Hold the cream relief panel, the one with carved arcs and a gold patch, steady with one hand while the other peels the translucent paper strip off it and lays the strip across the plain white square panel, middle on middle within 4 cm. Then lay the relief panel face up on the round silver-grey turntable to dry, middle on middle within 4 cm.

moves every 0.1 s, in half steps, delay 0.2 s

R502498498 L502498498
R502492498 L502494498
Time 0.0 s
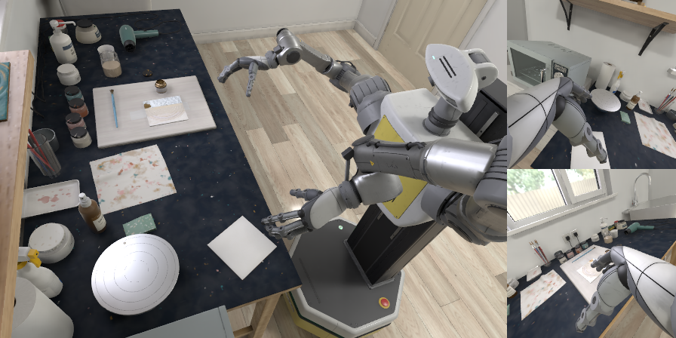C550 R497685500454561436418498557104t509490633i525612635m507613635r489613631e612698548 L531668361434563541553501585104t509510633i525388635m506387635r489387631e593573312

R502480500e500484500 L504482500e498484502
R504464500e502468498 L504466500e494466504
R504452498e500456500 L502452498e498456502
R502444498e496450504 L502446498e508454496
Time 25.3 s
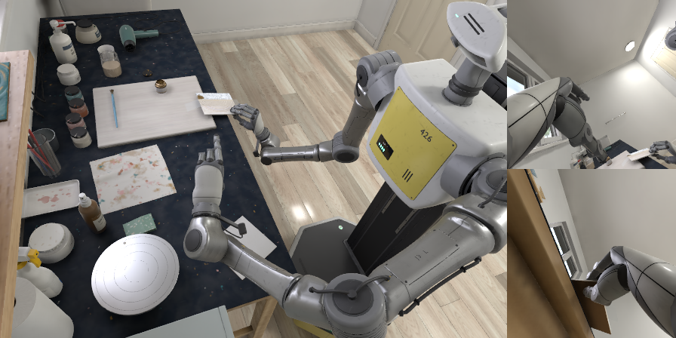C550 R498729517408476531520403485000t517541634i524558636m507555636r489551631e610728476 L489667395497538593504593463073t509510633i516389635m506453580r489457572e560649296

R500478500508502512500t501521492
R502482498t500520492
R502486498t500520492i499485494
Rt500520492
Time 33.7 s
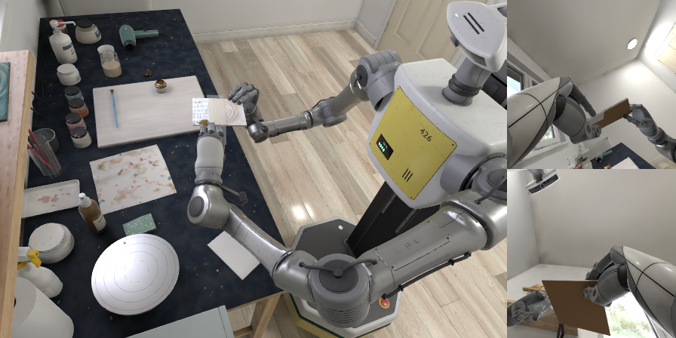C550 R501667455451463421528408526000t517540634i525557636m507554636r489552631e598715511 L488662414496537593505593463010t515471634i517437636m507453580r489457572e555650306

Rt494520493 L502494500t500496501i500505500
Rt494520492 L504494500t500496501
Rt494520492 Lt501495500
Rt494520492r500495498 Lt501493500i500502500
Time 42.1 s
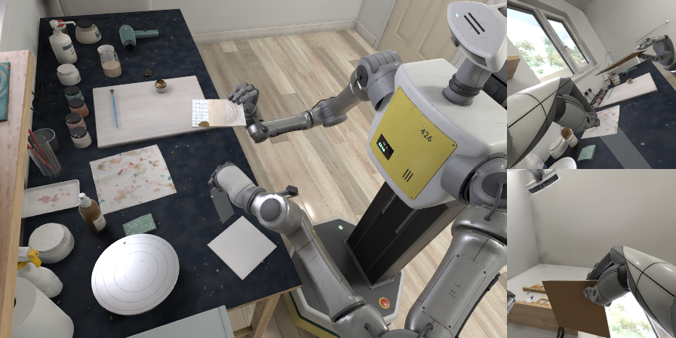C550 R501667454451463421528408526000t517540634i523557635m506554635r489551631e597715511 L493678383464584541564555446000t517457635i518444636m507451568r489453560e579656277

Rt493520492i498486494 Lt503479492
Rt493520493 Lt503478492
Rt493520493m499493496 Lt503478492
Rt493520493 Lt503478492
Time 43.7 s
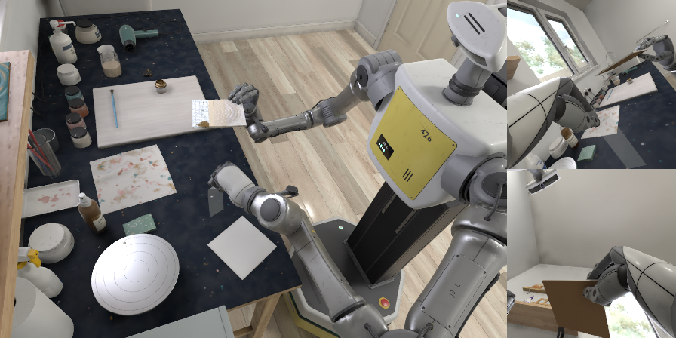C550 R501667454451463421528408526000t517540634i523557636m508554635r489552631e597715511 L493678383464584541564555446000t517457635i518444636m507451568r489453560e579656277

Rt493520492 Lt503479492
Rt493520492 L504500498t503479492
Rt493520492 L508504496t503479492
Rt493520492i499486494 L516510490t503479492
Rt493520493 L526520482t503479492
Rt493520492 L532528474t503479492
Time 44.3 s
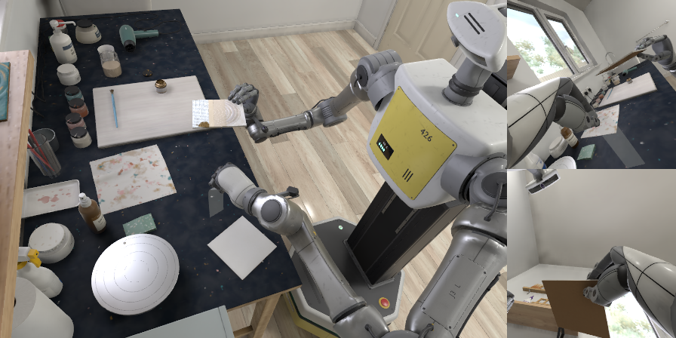C550 R501667454451463421528408526000t517540634i523557636m508554635r489552631e597715511 L494678383464584541564555446000t517457635i518444636m507451568r489453560e579656277

Rt493520492 L540534468t503479492
Rt493520492 L544540465t503479492
Rt493520492 L542544467t503479492
Rt493520492 L540546469502500500500t503479492
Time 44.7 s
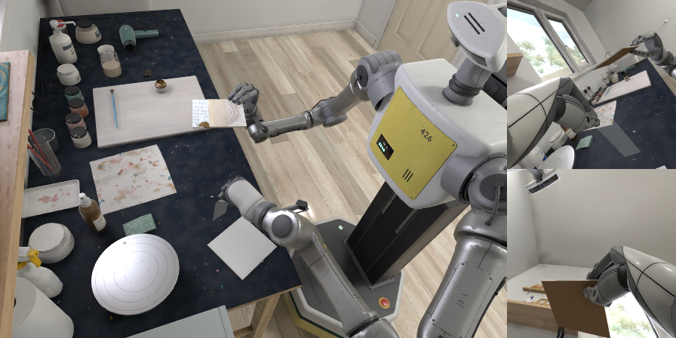C550 R501667454451463421528408526000t517540634i524557636m508554635r489552631e597715511 L501685377463583541564555446000t517457635i518444636m507451568r489453560e587661273

Rt493520492 L538546472502500502500t503479492
Rt493520493 L536548472t503479492
Rt493520493 L532550472502500502500t503479492
Rt493520493 L532550474504500504500t503479492
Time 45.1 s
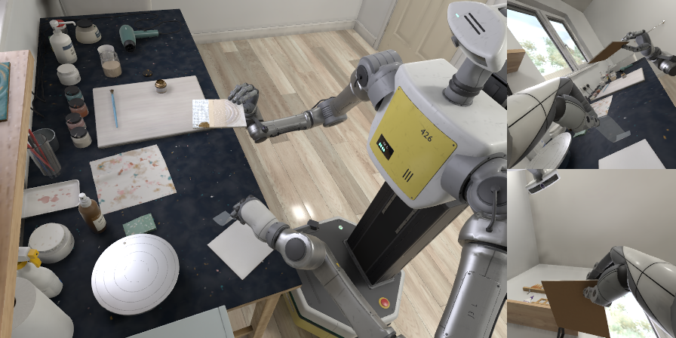C550 R501667454451463421528408526000t517540633i524557636m508554635r489552631e597715511 L509695371463583542564556447000t517457635i518444636m507451568r489453560e599669269

Rt493521492i499487494 L534550476t503479492
Rt493521492 L534550474502500502500t503479492
Rt493521492i498488495 L532550474504500502500t503479492
Rt493521492i497490496 L530548476504500504500t503479492
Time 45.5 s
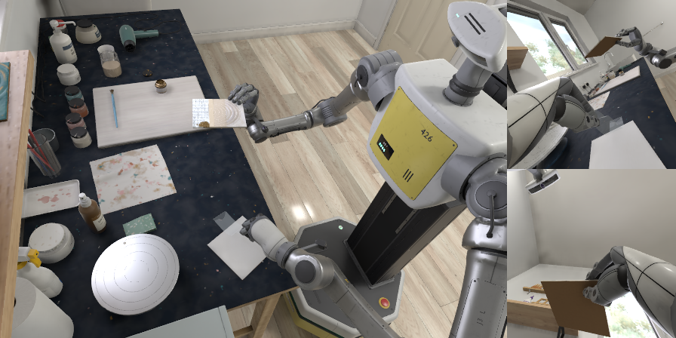C550 R501667454451463421528408526000t517540634i525557635m508554635r489552631e597715511 L516706365461581543563558448000t517457635i518444636m507451568r489453560e611677268

Rt493521492r500496498 L530544478t503479492
Rt493520492 L528540480502500502500t503479492
Rt493520492i497489495 L524536482502500502500t503479492
Rt493520492 L522530484502500504500t503479492
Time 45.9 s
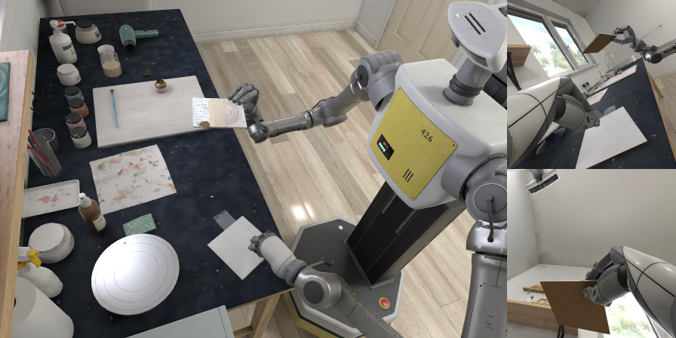C550 R501667454451463421528408526000t517540634i526557635m508554635r489553631e597715511 L522716360459579545561560449000t517457635i518444636m507451568r489453560e623684269

Rt493520492 L520526484t503479492
Rt493520492i498488495 L518522486502500502500t503479492
Rt493520492 L512514492t503479492
Rt493520492m498492495 L508510494t503479492
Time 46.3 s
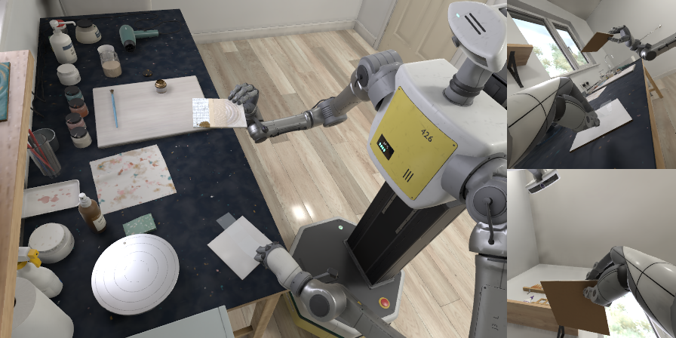C550 R501667454451463421528408526000t517540634i525557635m508554635r489553631e597715511 L526723356458578546560562450000t517457635i518444636m507451568r489453560e631688270

Rt493520493i497489496 Lt503479492
Rt493520493 Lt503479492
Rt493520492 Lt503479492
Rt493521492 Lt503479492
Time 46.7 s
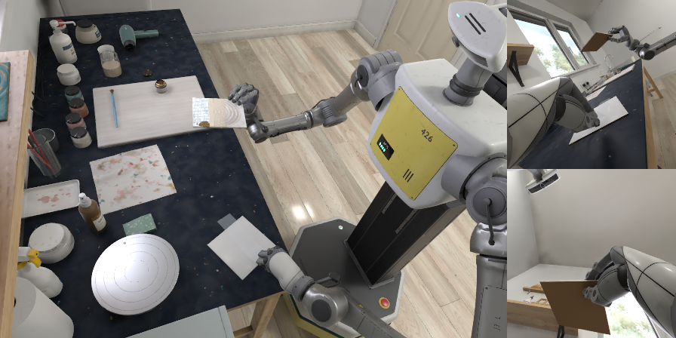C550 R501667454451463421528408526000t517540634i525557636m506554635r489553631e597715511 L528725355457577547560563450000t517457635i518444636m507451568r489453560e634689270

Rt493521493i497488495 Lt503479492i504520491
Rt493520493 Lt501489496i502510496m500501503r500501503
Rt493520492 Lt499505498i499491500m500501506r500501505
Rt493521492 Lt497516499i498482500m500502509r500503509
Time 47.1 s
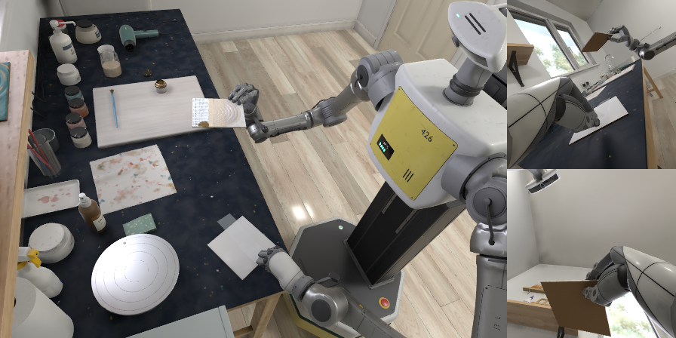C550 R501667454451463421528408526000t517540634i525557636m506554635r489552631e597715510 L528725355457578547560563450000t517457635i518444636m507451568r489453560e634689270

Rt493520492i498487494 Lt497518499i498480499m500501505r500503508
Rt493520492 Lt498512500i499487500m500500502r500501505
Rt493520492 Li500496500m500500502r500500502
Rt493521492i498488495
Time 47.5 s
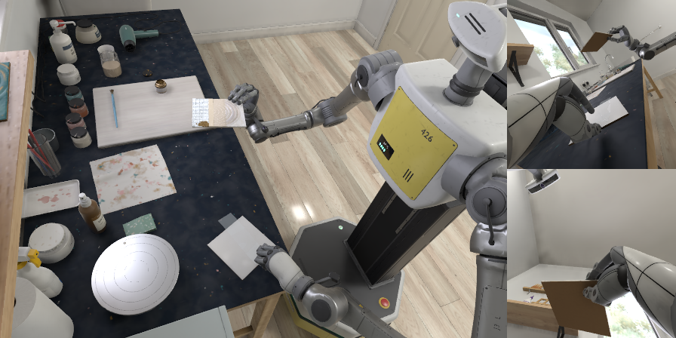C550 R501667454451463421528408526000t517540634i525557636m506554635r489552631e597715510 L528725355457578547560563450016t515472634i516426635m507453576r489457570e634688270

Rt493521492 Li500501500m500500502
Rt493521492 Lm500500502
Rt493521492 Lm500500502
Rt493521492
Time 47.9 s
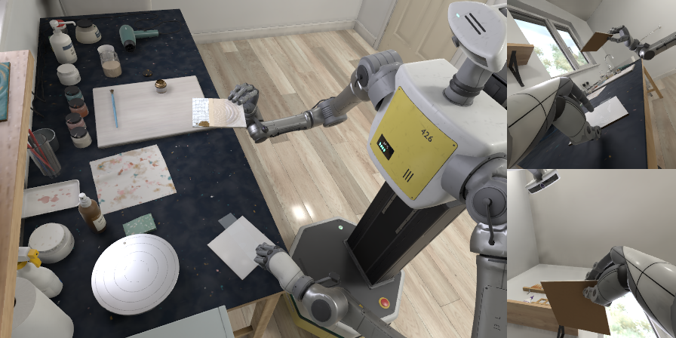C550 R501667454451463421528408526000t517540634i526557635m506554635r489552631e597715510 L528725355457578547560563450019t515474634i516424635m507453578r489457571e634689270

Rt493521492 L504498500
Rt493521492 L506494498
Rt493521492 L510490492
Rt493521492 L518484486
Rt493521492 L526476482
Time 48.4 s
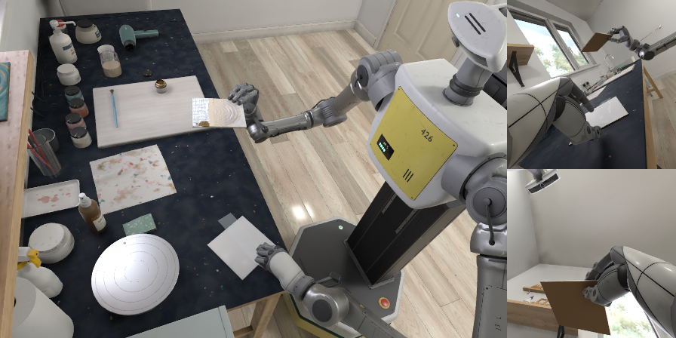C550 R501667454451463421528408526000t517540634i526557635m506554635r489552631e597715511 L528724355457578547560563450019t515474634i516424635m507453580r489457571e634688270

Rt493521492 L530470478
Rt493521492 L532464476
Rt493521492 L530454474
Rt493521492m500492496 L528444476
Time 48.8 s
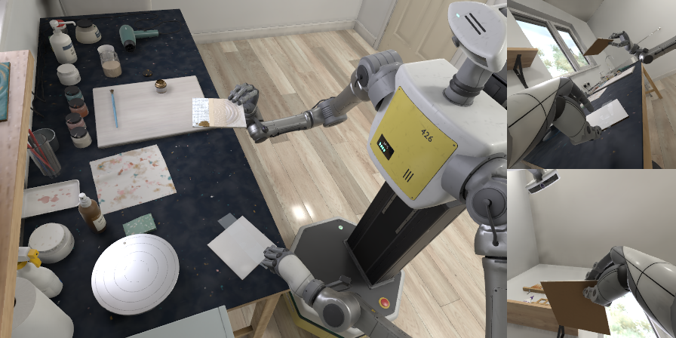C550 R501667454451463421528408526000t517540634i526557635m506554635r489552631e597715511 L534719350457578546560563450019t515474634i516424635m507453580r489457571e639683267

Rt493521492 L526428480
Rt493521492 L524418484
Rt493521492m499493496 L522420486
Rt493521492 L518430488
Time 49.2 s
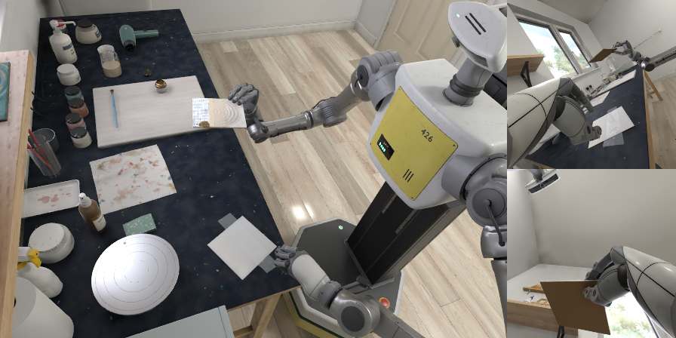C550 R501667454451463421528408526000t517540634i526557635m508554635r489553631e597715511 L539705345457578546560563450019t515474634i516424635m507453580r489457571e645673261

Rt493521492 L512450492
Rt493521492 L508468494
Rt493521492 L504484498
Rt493521492
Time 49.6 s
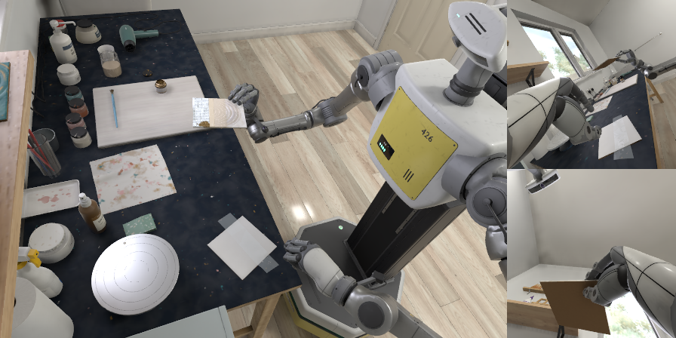C550 R501667454451463421528408526000t517540634i526557635m508554635r489553631e597715510 L542692343457578546560563450019t515474634i516424635m507453580r489457571e648660256

Rt493521492
Rt493521492
Rt493521492
Rt493521492
Rt493521492
Rt493521492
Rt493521492
Rt493521492m498492496
Rt493520492
Rt493520492
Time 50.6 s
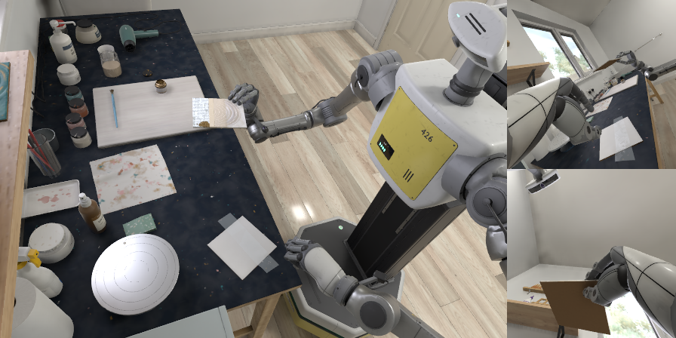C550 R501667454451463421528408526000t517540634i526557635m508554635r489553631e597715511 L542691343457577547560563450019t515474634i516424635m507453580r489457571e648659256

R500498496500500500500t493521493
R496500486502500498500t493521493
R488502468506500496500t493521493
R479504452508502496500t493521492
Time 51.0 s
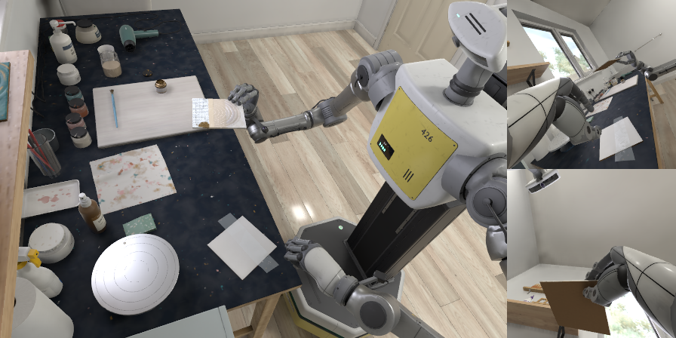C550 R500667453451464421528407525000t517540634i526557635m506554635r489553631e597715510 L542691343457577547560563450019t515474634i516424635m507453580r489457571e648659256

R469506434512502494500t493521492
R463508418516502492500t493521492
R459510409518502490500t493521492
R457510407518502490500t493521492
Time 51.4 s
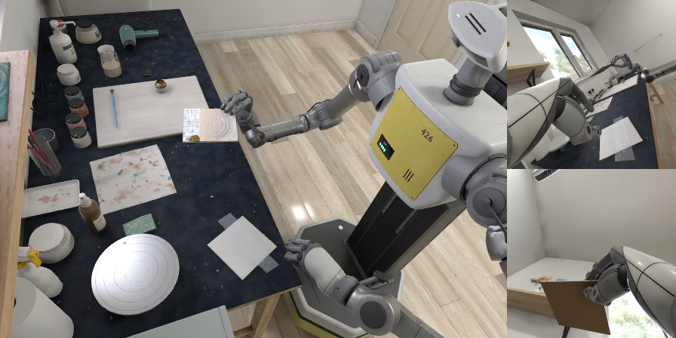C550 R495669441449472419524405518000t517540634i526557636m506554636r489553631e592716507 L542691343457578547560563450019t515474634i516424635m507453580r489457571e648659256

R459508405518502490500t493521492
R459508405518502488500t493521492
R457510407518502488500t493521492
R457510407518502490500t493521492
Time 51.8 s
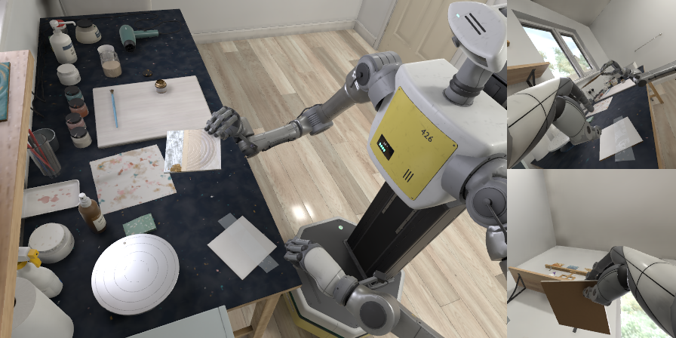C550 R485672420446486417517402506000t517540634i526557636m506554636r489553631e582718501 L542691343457577547560563450019t515474634i516424635m507453580r489457571e648659256

R457510405520502490500t493521492
R459510403520502490500t493521492
R459508405518504490500t493521491
R459508405518504490500t493521491
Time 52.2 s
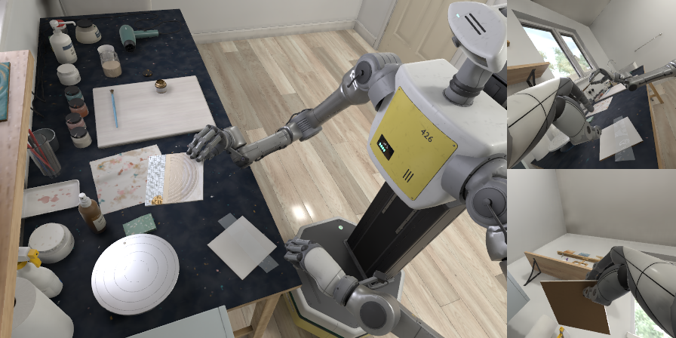C550 R475675399445502417509401492000t517540634i526557636m506554636r489553631e569718492 L542691343457577547560563450019t515474634i516424635m507453580r489457571e648659256

R459510403518502490500t493521492
R461510402518502490500t493521492i497487494
R461508402518502490500t493521492
R459508405518502490500t493521492
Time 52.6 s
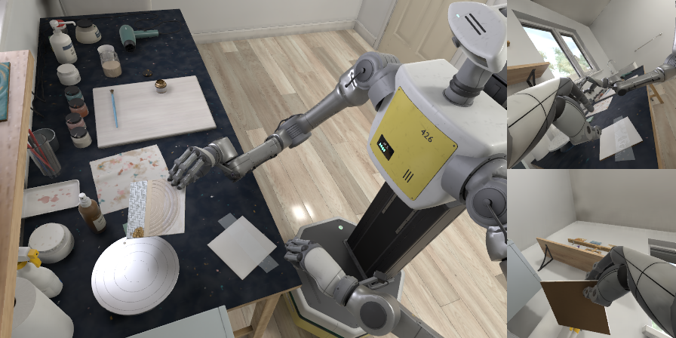C550 R466678378444516419501402480000t517540634i526557636m506554636r489553631e557716480 L542691343457577547560563450019t515474634i516424635m507453580r489457571e648659256

R461510408516502490500t493521492i496489495
R465514416516502490500t493521492
R471522432512502492500t493521492i497488495
R477528452510502496500t493521492
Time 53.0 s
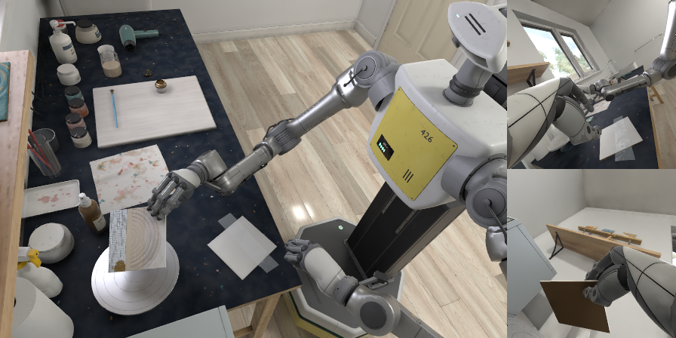C550 R457681357445530422493406468000t517540634i525557635m506554636r489553631e545711466 L542691343457577547560563450019t515474634i516424635m507453580r489457571e648659256

R488536470506502496500t493521492
R496540488504502496500t493521492
R502540500t493521492i496488495
R504538508502502496500t493521492
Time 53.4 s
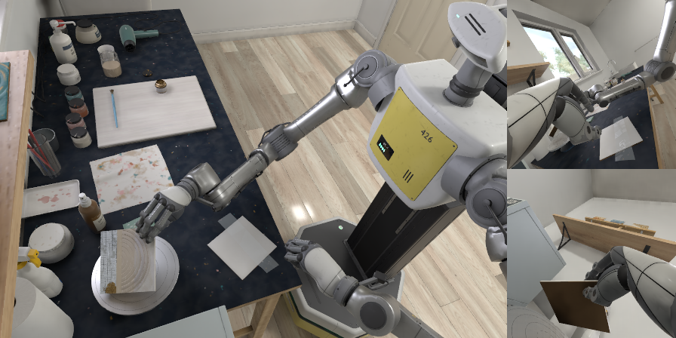C550 R452689347446537425489408462000t517540634i526556635m506554636r489553631e541708456 L542691342457577547560563450019t515474634i516424635m507453580r489457571e648659256

R506534510504502494500t493521492
R508530510506502492500t493521492
R506526510506502492500t493521492
R506526512506500492500t493522492
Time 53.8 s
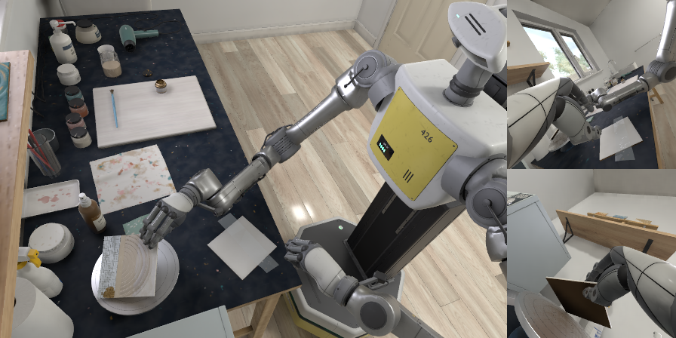C550 R453697348446541426486409460000t517539634i524556635m506554635r489552631e544710455 L543691343457577547560563450019t515474634i516424635m507453580r489457571e648659256

R506526510506500492500t493522492
R506524510506502492500t493523491
R506520508504502492500t493523491i498489495
R506514506504502494500t493523491r500499500
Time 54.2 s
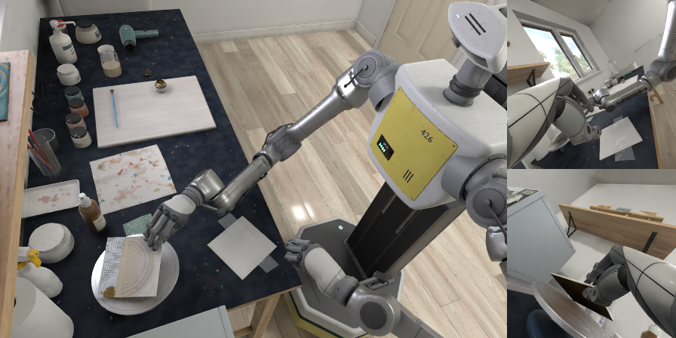C550 R454704350448547429480412456000t516538635i524555635m506553635r489551630e545711458 L542691343457577547560563450019t515474634i516424635m507453580r489457571e648659256

R504510504t493523491
R502508504502500496500t493524491
R500506504t493524491i498490496r500498499
Rt493524491
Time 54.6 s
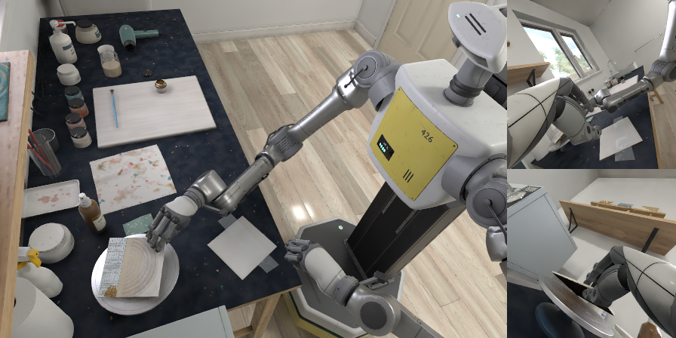C550 R455707351449550430477414455001t516537635i524555635m506554635r489552631e546712459 L543691343457577547560563450019t515474634i516424635m507453580r489457571e648659256

Rt493524491
Rt493524491
Rt496522492i498491495
Rt496511497i499496498m500496498r500499500
R500502500504500496500t500499500i500500501m500500501r500501500
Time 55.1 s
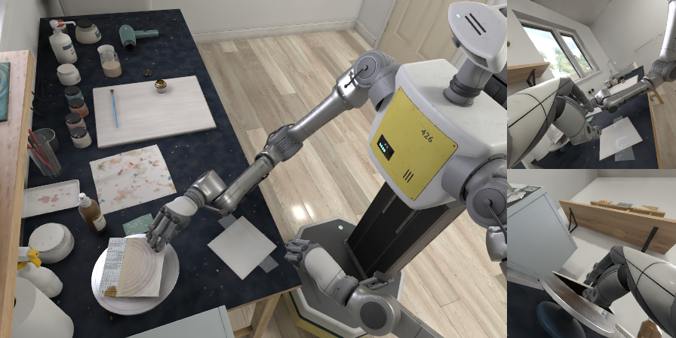C550 R455707351449550430477413456001t516537634i524555635m506554635r489552631e546712459 L543691343457577547560563450019t515474634i516424635m507453580r489457571e648659256

Ri500500501m500501500
R500502502506500496500i500500499r500501500
R502502502506500496500t500501499i500501499m500501499r500501500
R502502502506500496500t500501499m500501499r500502500
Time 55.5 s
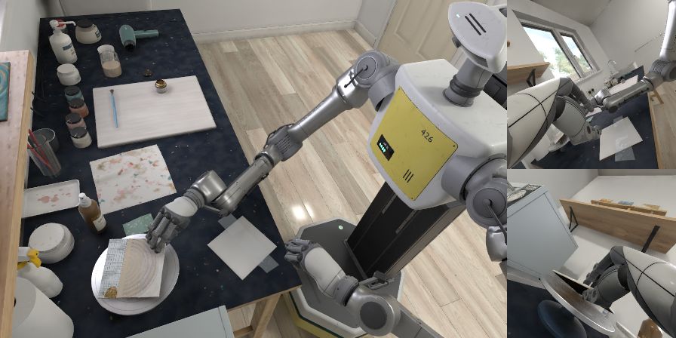C550 R455708351450551430476414455005t516534635i524556636m506555636r489553631e546712459 L543691343457577547560563450019t515474634i516424635m507453580r489457571e648659256

R500502502506500494500t500497500i500505500m500506500r500505500
R500502504506500494500t499495500i500512500m500511500r500512500
R502502506i500512499m500512500r500510499
R506502508504500498500t500497499i500506500m500507500r500510500
